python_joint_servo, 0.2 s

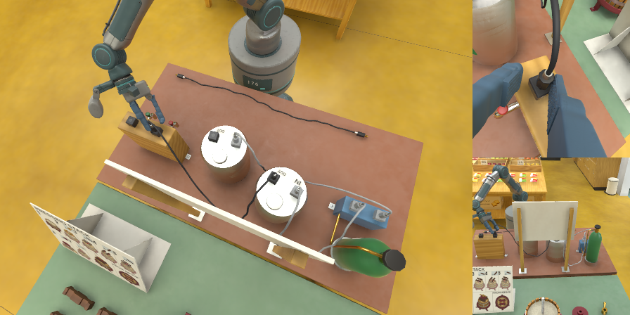R joints 44 33 91 53 60 66, 597 -301 245, 56 43 -71, 64 -77 3, 38. Torso joints 120. Base. Camera 889 151 980, -31 -16 -94, -23 97 -9
arm.servo_j([0.761, 0.580, 1.593, 0.927, 1.054, 1.156])
arm.gripper.move(0.038)
torso.move(0.120)
base.move(0.000, 0.000, 0.000)

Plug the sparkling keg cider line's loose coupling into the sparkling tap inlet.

arm.servo_j([0.771, 0.577, 1.577, 0.914, 1.073, 1.167])
